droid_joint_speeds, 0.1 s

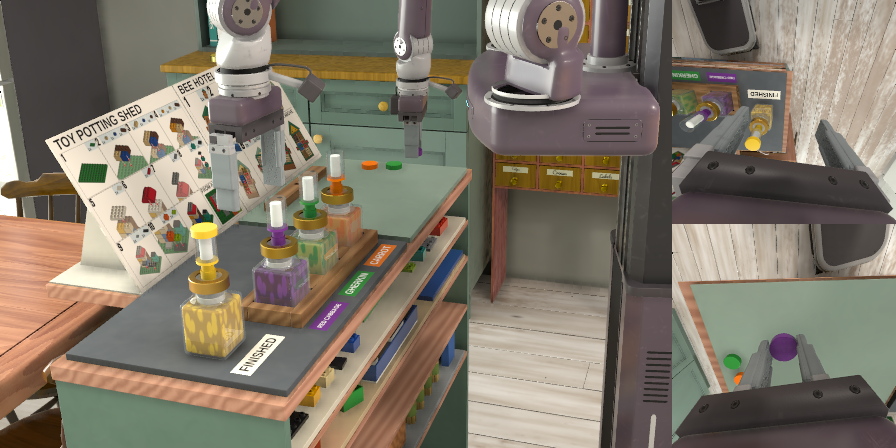R joints 49 36 45 93 -4 5 -42, 278 -437 958, 2 -3 -100, 6 100 -3, 36. L joints 30 23 22 93 0 41 -50, 414 392 1155, 1 0 -100, 34 94 0, 94. Torso joints 903. Base. Camera 120 1490 1534, 16 -92 -36, -99 -15 -4

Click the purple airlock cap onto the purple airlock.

[-0.64, -0.95, 0.77, 0.10, -0.15, 0.02, 0.48, 0.75, 0.01, 0.10, -0.23, 0.15, 0.00, -0.01, -0.01, 0.00, -0.011, 0.000, 0.000, 0.00]
